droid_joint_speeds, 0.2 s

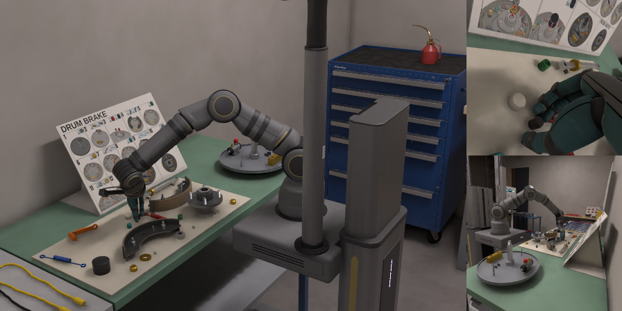R joints -25 49 27 81 -58 76 128, 478 244 881, -1 0 -100, 55 -84 0, 22, tips 13 22 105, 20 57 106, 5 57 106. Torso joints 547. Base. Camera -649 1283 1689, 55 -74 -38, -81 -58 -3

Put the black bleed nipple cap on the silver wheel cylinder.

[0.00, 0.00, 0.00, 0.02, 0.00, -0.01, 0.01, 0.72, 0.000, 0.000, 0.000, 0.000, 0.000, 0.000, 0.000, 0.000, 0.000, 0.000, 0.000, 0.000, 0.00]
